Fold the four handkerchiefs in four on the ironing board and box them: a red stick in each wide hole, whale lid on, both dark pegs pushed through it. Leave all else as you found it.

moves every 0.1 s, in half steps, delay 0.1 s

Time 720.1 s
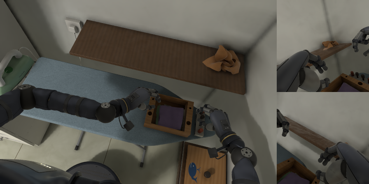C562 R578676318471583547498450587019t515529624i524563625m506564625r490540566l479540559e567628205 L531676331567574510450554432019t515470624i524436625m506436626r490460566l479461559e408663328

R499494509504506499500t500496500i500504500m500504500 L481498501497500499500t500503500i500497500m500497500
R501488519508512499500 L462498506496500500500
R499480526511518502500e494520496 L442500511491500499500t500503500e446500516
R499478532516522503500e494524496 L430500513489498500500e434500518
R499476539520526501500e494526500 L424502513489498500500e426500515
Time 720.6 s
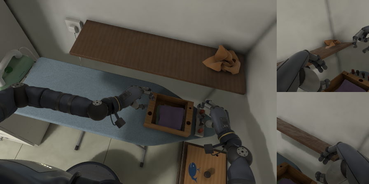C562 R578672324476578557509443582027t515526624i524567625m506568625r490540566l479540559e566631204 L520676333567574506451551429025t515473624i524433625m506433626r490460566l479461559e397663331

R502476540520528501500e493532503 L421502512487500500500e421498512
R504476539520528501500 L421500512487500499500e418496509
R504478539520528501500 L421502512487498499500e419494505
R506478538522528501500 L421502512485498501500
R508480538521528499500 L423502512487498500500
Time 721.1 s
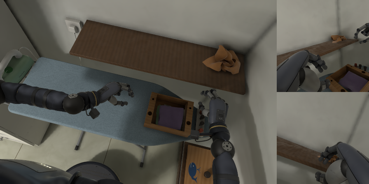C562 R580666336493566575530429564027t515526624i524567625m506568625r490540566l479540559e563643206 L499676336567574498453541422025t515473624i524433625m506433626r490460566l479461559e375662333

R507482536520528501500 L426502513487500500500
R509482535520528501500 L426502513487500500500e421478495
R511484534522528500500 L428502512487498500500e424474492
R513486534520526503500 L429504509487498499500e427474487
R514488533516526509500 L431504509487500499500
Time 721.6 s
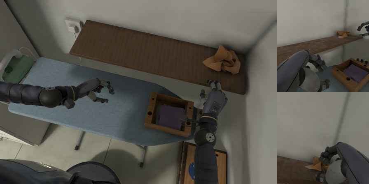C562 R584661346513550585545420540027t515526624i524567625m506568625r490540566l479540559e555664216 L478677339568573490454532417025t515473624i524433625m506433626r490460566l479461559e354657330

R518490532512524515500 L433504508489500498500
R520490531508522521500e502512544 L433504510489500498500
R521490528505520526500e510502545 L435508509489502498500
R521488528506520528500e506506549 L435508509490502497500
R522490530507522525500e501510553 L435508509490502497500
